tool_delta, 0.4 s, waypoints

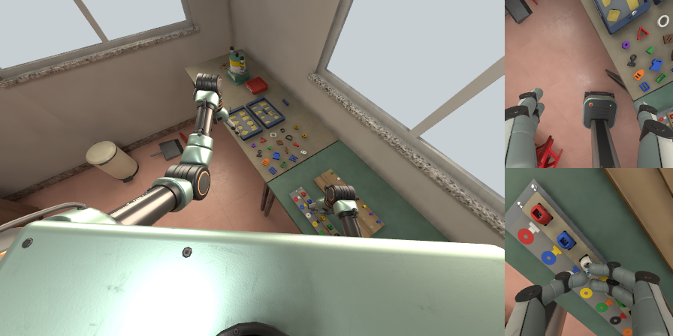R 316 810 198, 0 100 0, 99 0 -10, 1, tips 0 -10 129, 12 8 131, -12 8 130. L -138 591 489, 0 100 0, 100 0 -5, 126, tips 0 75 145, 12 -74 147, -12 -74 147. Base. Camera 853, 0 88 47, 100 0 0

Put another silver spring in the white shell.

R499500504500500500499t500501500i500499499m500501500 L500500500500500500500 B500500500
